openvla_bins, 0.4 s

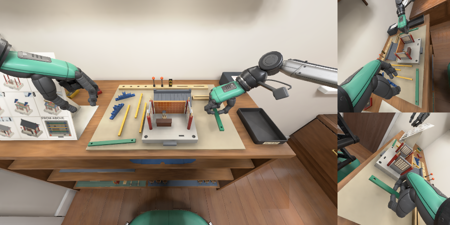R 186 6 454, 0 68 73, -100 -1 1, 3, tips 18 34 106, 18 59 108, 7 44 64, -10 41 57, -21 40 52. L -230 -23 297, 0 68 74, -76 48 -44, 30, tips 15 -25 125, 24 -69 126, 6 -69 125, -10 -40 66, -21 -39 60. Base. Head 0 33. Camera 390, 0 -68 -73

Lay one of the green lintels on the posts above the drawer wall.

103 99 102 128 166 170 0 128 128 128 128 128 128 128 128 128 127 129 127 127 129 127 128 128 128 128 128 128 79 128 128 128 128 128 128 128 128 128 128 128 128 128 128 128 128 128 128 128 128
